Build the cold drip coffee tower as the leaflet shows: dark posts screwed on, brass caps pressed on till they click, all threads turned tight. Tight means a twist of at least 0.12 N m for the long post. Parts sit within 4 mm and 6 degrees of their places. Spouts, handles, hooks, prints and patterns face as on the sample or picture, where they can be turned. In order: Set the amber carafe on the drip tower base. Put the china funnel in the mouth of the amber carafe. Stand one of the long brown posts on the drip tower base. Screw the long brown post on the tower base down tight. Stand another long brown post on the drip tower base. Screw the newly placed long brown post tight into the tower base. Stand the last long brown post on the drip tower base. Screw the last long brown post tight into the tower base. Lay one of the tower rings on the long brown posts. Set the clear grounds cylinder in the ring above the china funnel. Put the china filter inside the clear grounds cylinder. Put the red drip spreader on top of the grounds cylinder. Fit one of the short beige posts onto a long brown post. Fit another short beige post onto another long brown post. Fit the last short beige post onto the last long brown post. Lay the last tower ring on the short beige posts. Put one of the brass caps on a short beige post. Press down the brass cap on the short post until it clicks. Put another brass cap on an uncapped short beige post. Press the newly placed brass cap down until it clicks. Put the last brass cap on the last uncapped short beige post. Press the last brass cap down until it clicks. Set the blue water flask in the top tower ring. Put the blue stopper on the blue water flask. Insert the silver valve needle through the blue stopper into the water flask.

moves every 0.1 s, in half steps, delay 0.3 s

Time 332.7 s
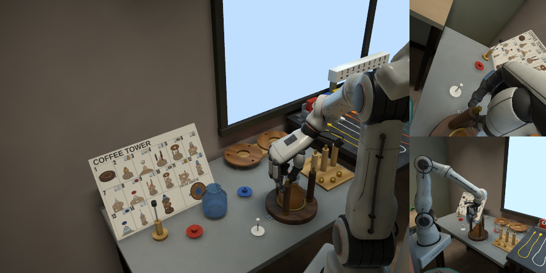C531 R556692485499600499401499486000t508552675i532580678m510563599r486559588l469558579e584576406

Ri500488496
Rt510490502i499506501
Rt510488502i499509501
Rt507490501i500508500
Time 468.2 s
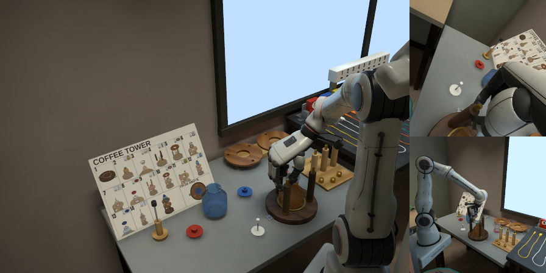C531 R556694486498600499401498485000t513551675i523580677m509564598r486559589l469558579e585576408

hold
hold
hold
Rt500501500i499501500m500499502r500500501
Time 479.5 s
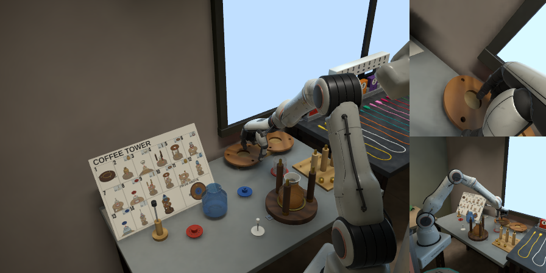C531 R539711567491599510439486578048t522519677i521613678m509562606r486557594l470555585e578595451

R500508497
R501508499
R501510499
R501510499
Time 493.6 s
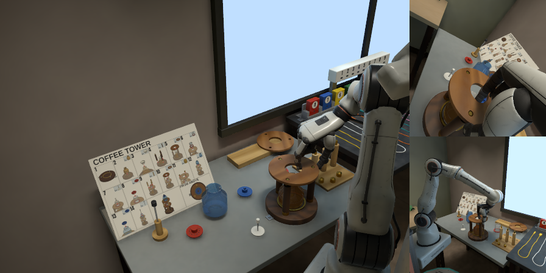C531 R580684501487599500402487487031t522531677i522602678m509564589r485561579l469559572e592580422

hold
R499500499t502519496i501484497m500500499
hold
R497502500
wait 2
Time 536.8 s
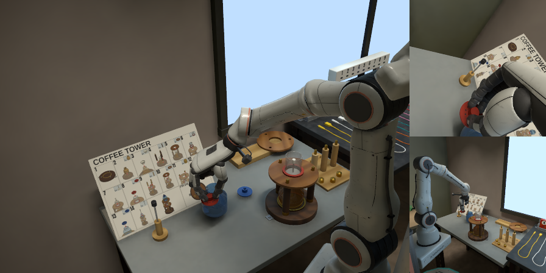C531 R493687476498600501400498507012t522549677i534581678m509583678r486561579l469559572e579576403

R581428524
R582430525500504497500
R584432527499506496500
R582436525497506497500
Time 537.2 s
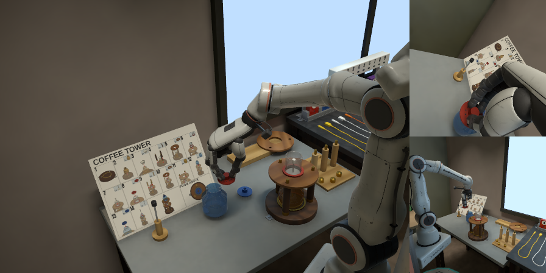C531 R509670481498600500401498511012t522549676i534581678m509582678r486561579l469559572e585576393

R584440527497504497500
R588442528499504496500
R593448531499504496500
R596458531497506497500
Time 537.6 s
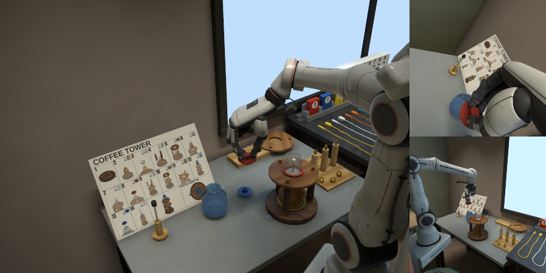C531 R527655486498600501401498515012t522549676i534581678m509582678r486561579l469559572e586576387

R599482531
R601506532499504499500
R588534528
R568552520499502496500
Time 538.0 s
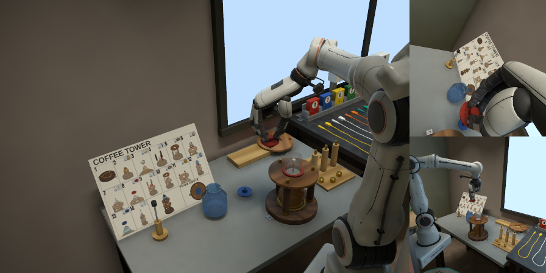C531 R546644492499600500402498518012t522549676i534581678m509582678r486561579l469559572e584576388

R540556511
R516550504
R503530500
R499510499
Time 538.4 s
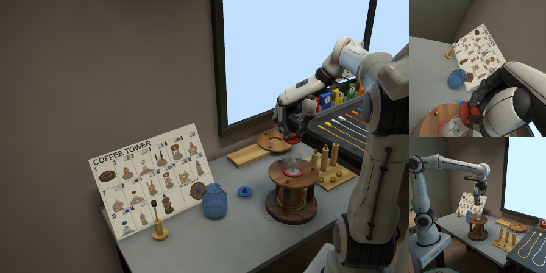C531 R565650498498600500402498520012t521549676i534581678m509582678r486561579l469559572e584576395

hold
hold
hold
Rt502512496i498493497
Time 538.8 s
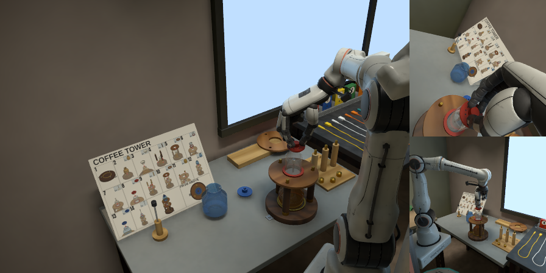C531 R567657498500600500402500521012t521549676i534581678m509582678r486561579l469559572e584576397

hold
R500500500
Rt502509498i499495498m500496498
hold
Rm500496499
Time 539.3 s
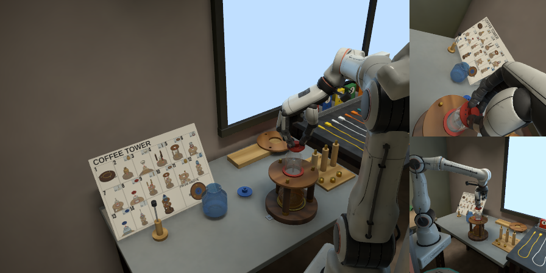C531 R567657498500600500402500521012t522548676i534581678m509582678r486561579l469559572e584576396

hold
R497506500
R494518500
R494526500
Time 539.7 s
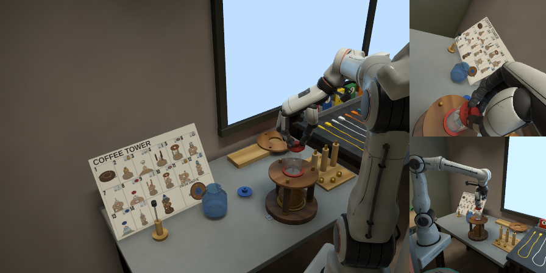C531 R567657498500600500402500521012t522548676i534581678m509582678r486561579l469559572e584576397

R496524499
R499516499
R500506500
hold
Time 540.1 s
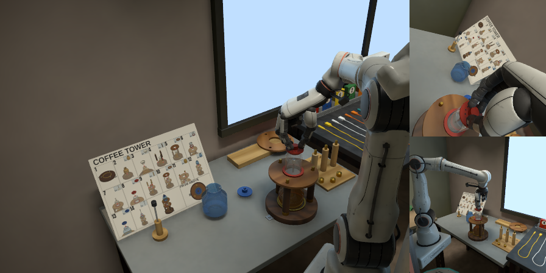C531 R566660499500600500402500521012t522548676i534581678m509582678r486561579l469559572e584576397

hold
R500500497
R501502499
R501504501
R500508500
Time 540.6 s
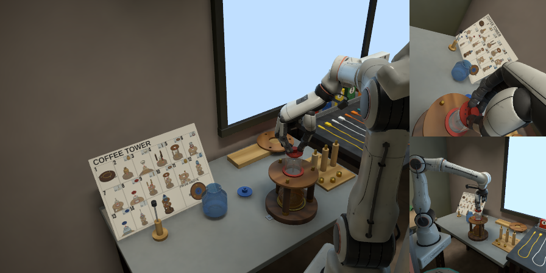C531 R566663499500600500402500521012t522548676i534581678m509582678r486561579l469559572e584576398

R500508500
R500508500
R500508500
R500510497
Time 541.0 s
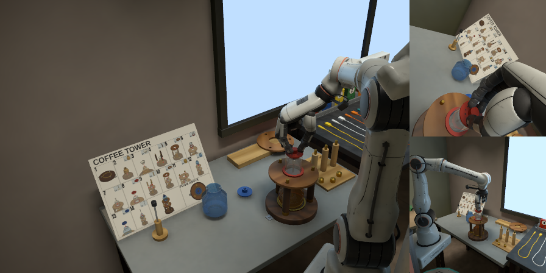C531 R566664499500600500402500521012t522548676i534581678m509582678r486561579l469559572e584576398

R499508499
R500508500
R500500500t501511497m499495497
hold
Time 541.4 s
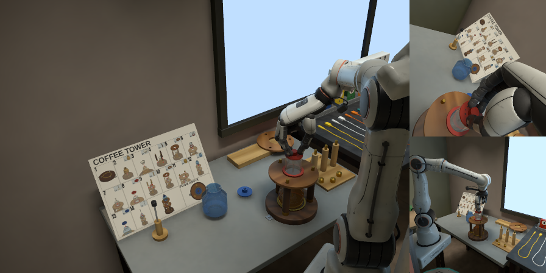C531 R566666499500600500402500521012t522548676i534581678m509582678r486561579l469559572e584576399

Rm500495498
hold
hold
hold
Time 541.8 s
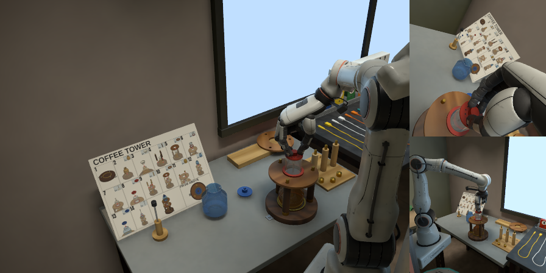C531 R566666499500600500402500521012t522548676i534581678m508582677r486561579l469559572e584576399

Rt500506498i499497499m500497499
R500498500t500501500i500499500m500499500
Rt500499500i500501500m500501500
Rt500499500i500502500m500502500
Rt500498500i500502500m500503500
Rt500498500i500503500m500503500
Rt500495500i500506500m500506500r500499502l500499502
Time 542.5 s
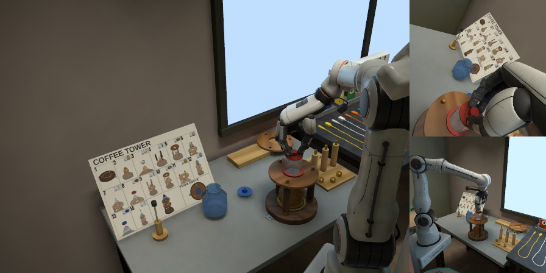C531 R566666499500600500402500521014t522547677i534582678m509583678r486561579l469559572e584576399

Rt500497500r500497509l501497508
Rt500499500r500499507l500499506
Rr500499504l500499503
Rt499501500r500500503l501498504
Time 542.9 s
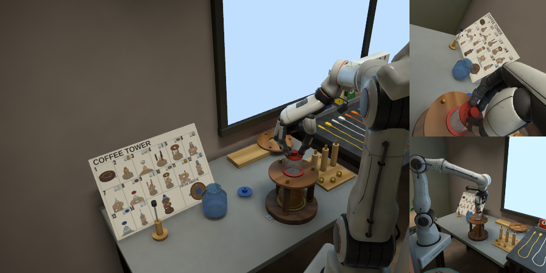C531 R566666499500600500402500521024t522543677i534587678m509588678r486560581l469558573e584576399

Ri499501500
R501498499r500500503l501499505
Rr500500503
R499496499r500500503
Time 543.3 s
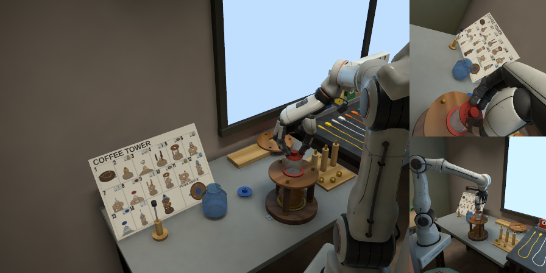C531 R566666499500600500402500521026t521543677i534589678m509590678r486558588l469555581e584576399

R499498499
Rr500499502
hold
hold
R500476500t500495500i500504500m500505500
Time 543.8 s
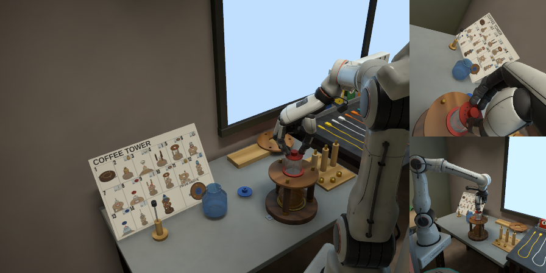C531 R566665499500600500402500521026t521543677i533590678m509590678r486558593l470555584e584576398

R503454503
R514442517m500503500
R528444534
R544456555
R554478568
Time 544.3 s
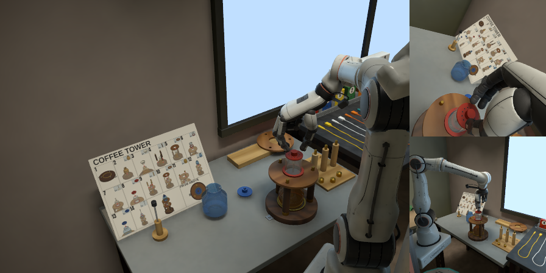C531 R566660499500600500402500521033t521539677i533593678m509594678r486557594l470555584e584576397

R558504575
R557524573500500500500
R554538570
R554546568
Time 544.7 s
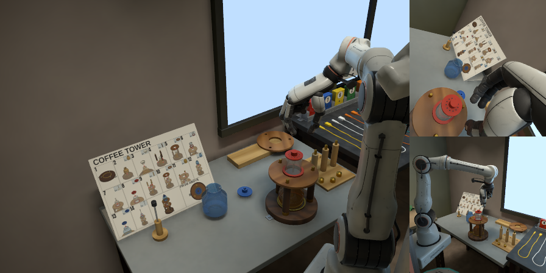C531 R575651510500600500402500520035t521538677i533594678m509595678r486557594l470555584e586577408

R550556563
R547562558
R543570554
R536572547
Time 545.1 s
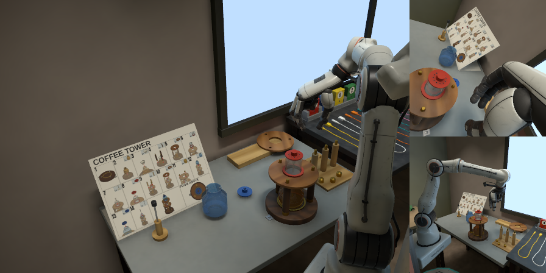C531 R587658525499600499402499520035t521538677i533594678m509595678r486557594l470555584e593581426

R527574535
R517574523
R507562510
R501546501
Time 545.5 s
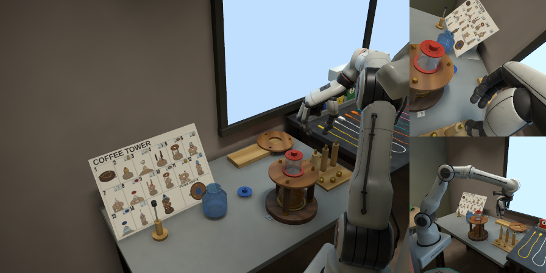C531 R596672537499600499402499520035t521538677i533594678m509595678r486557594l470555584e598589440

R499526499
hold
hold
hold
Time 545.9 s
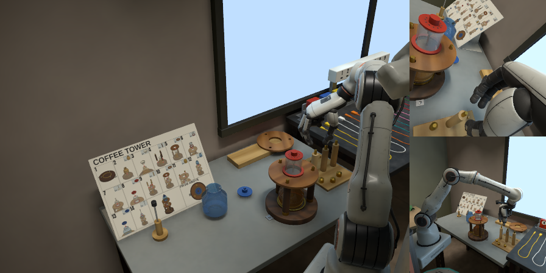C531 R599686541499600499402500521035t521538677i533594678m509595678r486557594l470555584e601593446

R496514493
R493530487
R494540489
R497538494
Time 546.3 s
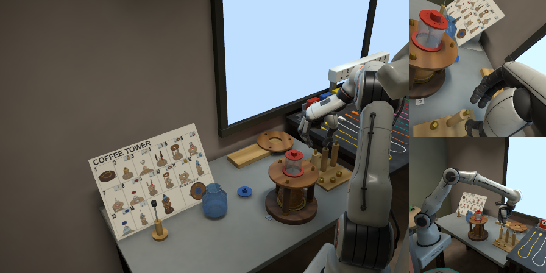C531 R599687541500600500402500521035t521538677i533594678m509595678r486557594l470555584e601593446

R499536499
R499532499
R500518497
hold
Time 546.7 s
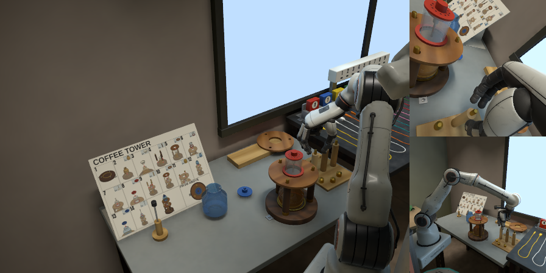C531 R598695539500600500402500521035t521538677i533594678m509595678r486557594l470555584e601593447

hold
hold
R499498499t500504500i500497500m500497500
Rt500506500i500495500m500495500
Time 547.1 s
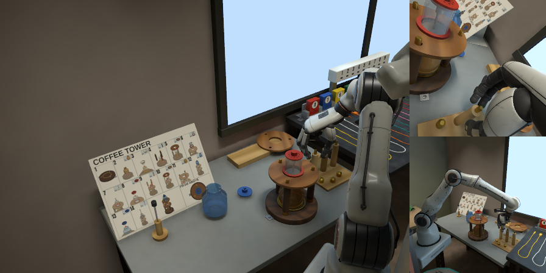C531 R598700539500600500402500521035t521538677i533594678m509595678r486557594l470555584e601595448

Rt500506500m500495500
Rt500505500i500495500m500495500
Rt500504500i500495500m500495500
Rt500504500i500495500m500495500
Rt500500499i500495500m500495500
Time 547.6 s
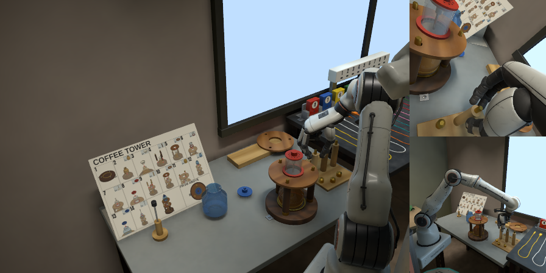C531 R598700539500600500402500521025t521543677i533590678m509590678r486557594l470555584e601595448

Rt501505498i500498499m500498499
Rt501515496i499495498m499495497r500501496l501501497
Rt502523493i499492497m499493496r500500496l501501496
Rt502522493i498490497m499491496r500500496
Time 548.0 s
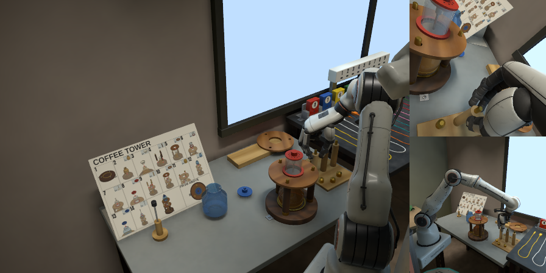C531 R598700539500600500402500521019t521545677i534585679m509585678r486557594l470555584e601595448

Rt502521493i498489496m500490496r500500496l501501496
Ri498488496r500500496
Rr500501496l501501497
Rr500501496l500501497
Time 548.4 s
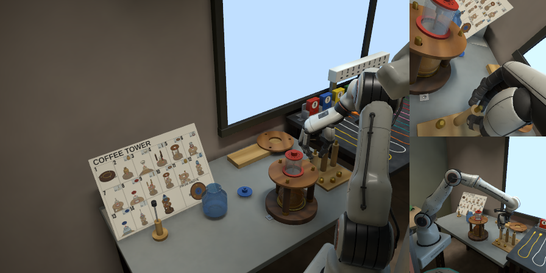C531 R598700539500600500402500521015t521549676i534585678m508585678r486557590l470556581e601595448

hold
Rr499501496l500501497
hold
R499496496i497489496r499501497l500501498
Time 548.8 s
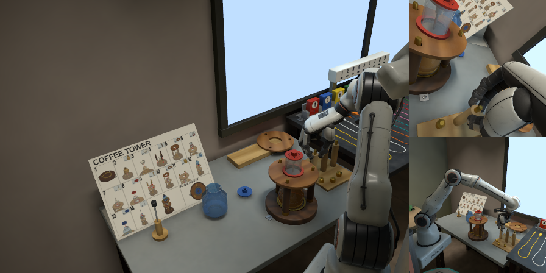C531 R598700539500600500402500521015t521549676i534585678m509584677r486558585l470557576e601595448

hold
Rr500502498l500501499
hold
hold
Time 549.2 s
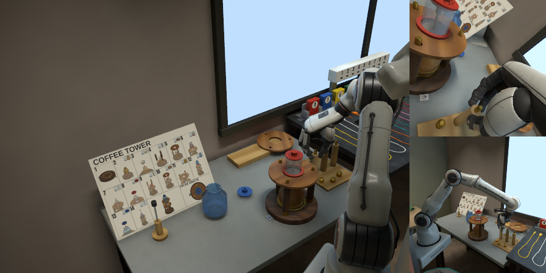C531 R598700539500600500402500521015t521549676i534585678m509584677r486559581l469559573e601594448

R499472499
R499444499
R494418494
R486408489
R473402482
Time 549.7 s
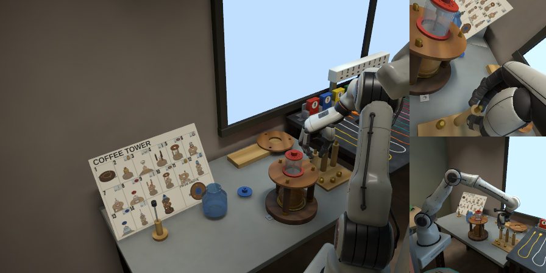C531 R598698539500600500402500521015t521549676i534585678m509584677r486561579l469560572e601594447

R465402476
R460402472
R459404470
R452406466
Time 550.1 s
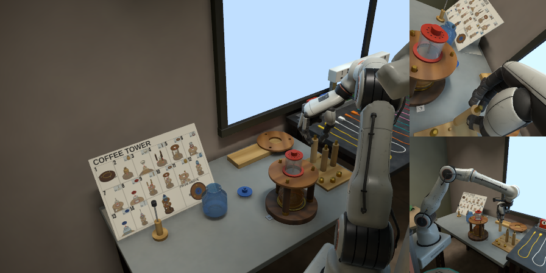C531 R595679537500600501402500521015t521549676i534585678m509584677r486561579l469560572e598588440

R446412463
R438418458
R435428452500500500500
R426448447
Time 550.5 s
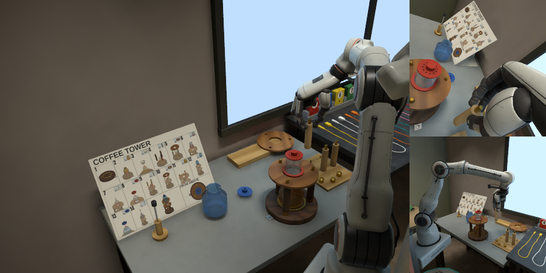C531 R586658531500600501402500521015t521549676i534585678m509584677r486561579l469560572e593583429

R421472444
R426506449
R439532456
R465548473
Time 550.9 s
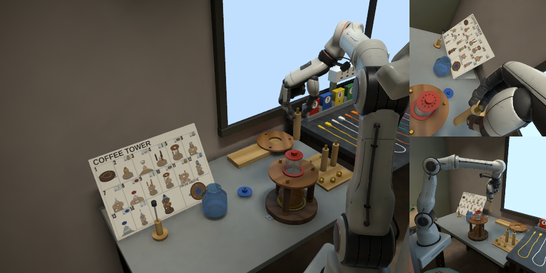C531 R571643521501600501402500521015t521549676i534585678m509584677r486561579l469560572e587578416

R487546490
R500530500
hold
hold
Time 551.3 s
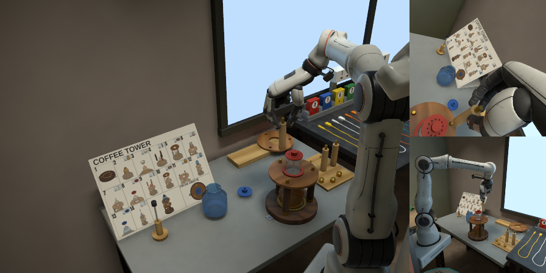C531 R558648512501600501402501521015t521549676i534585678m509584677r486561579l469560572e585576407

hold
hold
hold
hold
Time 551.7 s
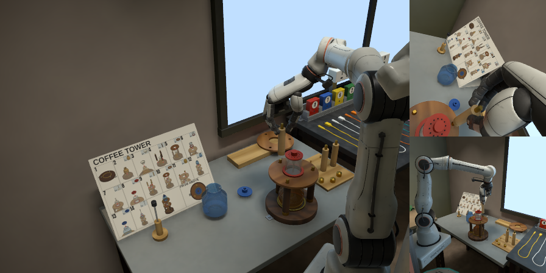C531 R558652512500600501402500520015t521549676i534585678m509584677r486561579l469560572e585576408

R500500500
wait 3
R501510501499500501500
R501522504497500503500
R501526504
R500518500
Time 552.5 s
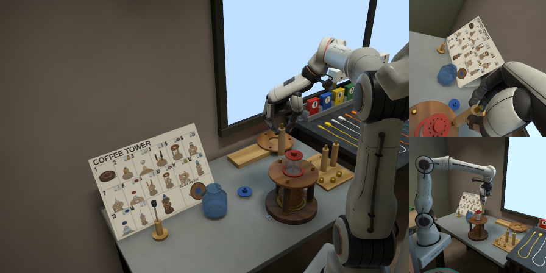C531 R558652512500600501402500520015t521549676i534585678m509584677r486561579l469560572e585576408

R500510500
R500502500
hold
Rt502520494i498488496
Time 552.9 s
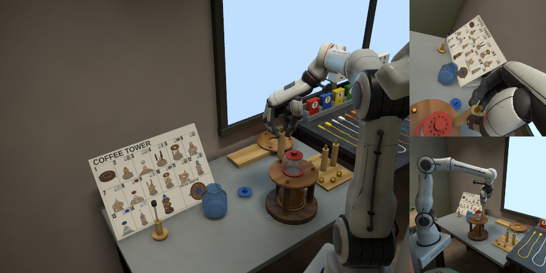C531 R558657513499600499402499521015t521549676i534585678m509584677r486561579l469560572e585577410

hold
hold
R499500499
R499504499
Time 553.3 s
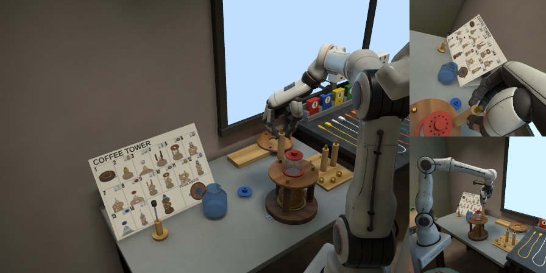C531 R558657513499600499402499521015t521549676i534585678m509584677r486561579l469560572e585577410

R500508497
R500508497
R501508499
R501508499
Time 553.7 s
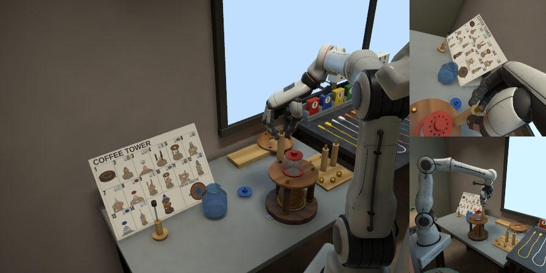C531 R558658513499600499402499521015t521549676i534585678m509584678r486561579l469560572e585577410

R500510500
R499510499
R499512499
R501512499
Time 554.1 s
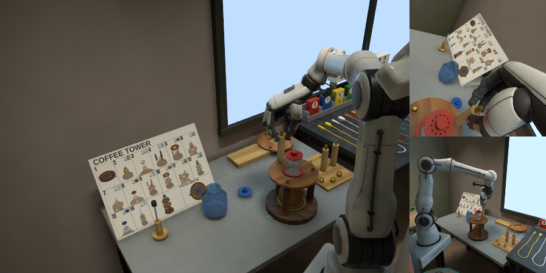C531 R558660513499600499402499521015t521549676i534585678m509584677r486561579l469560572e585577411

R501514499499500501500
R500512500
R499512499
R499516499
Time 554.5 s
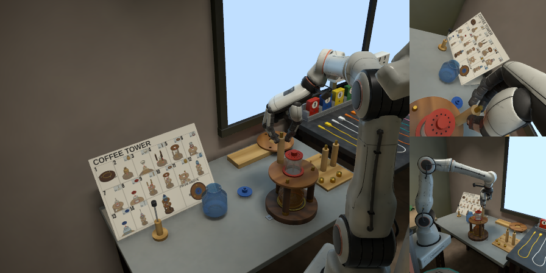C531 R558661513499600499402499521015t521549676i534585678m509584677r486561579l469560572e585577411

R500518500
R501516499
hold
hold
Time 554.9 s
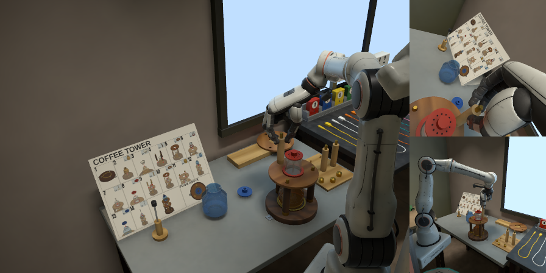C531 R558663513498600499402498521015t521548676i534584678m509584677r486561579l469560572e585577412

hold
R504502496
R507498493
hold
hold
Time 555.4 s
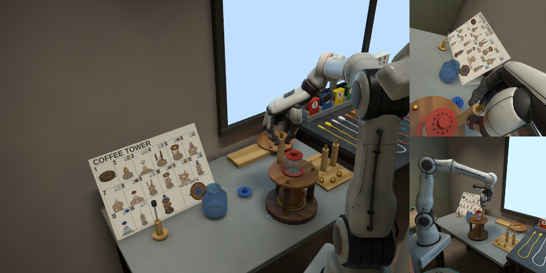C531 R558663513498600499402498521015t521548676i534584678m509584677r486561579l469560572e585577412

Ri497488496m500492497
hold
hold
hold
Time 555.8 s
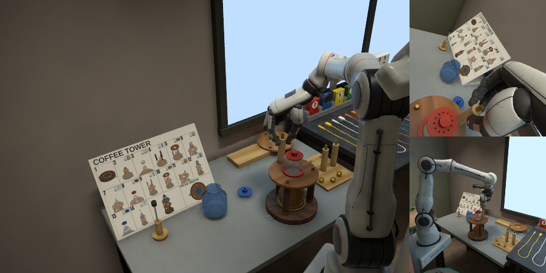C531 R558663512498600499402498521015t521548676i534584678m509584677r486561579l469560572e585577411

hold
hold
Rt502515496i498491497m500495498
Rt500504499i499497499m500498499
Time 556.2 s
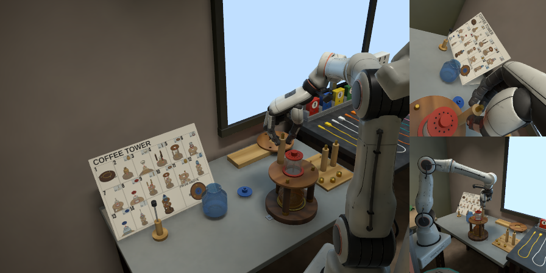C531 R558663512498600499402498521015t521548676i534584678m509584677r486561579l469560572e585577411

Rt500499500i500501500m500501500
Rt500499500i500502500m500501500
Rt500499500i500502500m500502500
Rt500498500i500502500m500502500
